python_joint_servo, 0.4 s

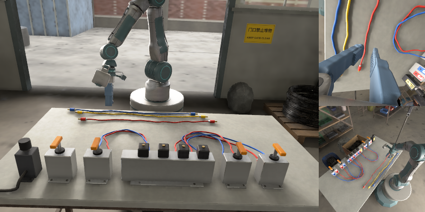R joints 46 3 136 23 32 22, 334 -240 894, 27 1 -96, 96 6 27, 22. Torso joints 62. Base. Camera 1415 -18 1369, -91 2 -40, 1 100 4
arm.servo_j([0.802, 0.059, 2.370, 0.397, 0.561, 0.384])
arm.gripper.move(0.022)
torso.move(0.062)
base.move(0.000, 0.000, 0.000)

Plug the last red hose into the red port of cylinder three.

arm.servo_j([0.801, 0.057, 2.371, 0.397, 0.561, 0.385])
base.move(0.002, -0.095, 0.000)
